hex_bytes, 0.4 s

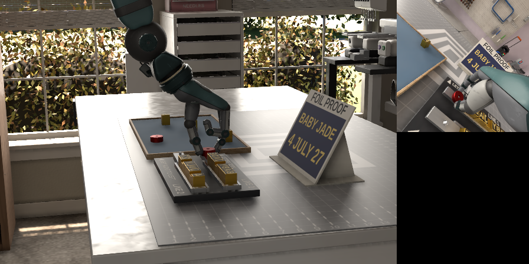R 13 302 1225, 0 100 0, 98 0 19, 10, tips 11 29 125, 19 64 125, 7 44 70. Base. Camera 348, 0 22 98, 100 2 0

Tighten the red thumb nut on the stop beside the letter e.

800800800800800800D6E7E77068307D28EB82E800800800800800800
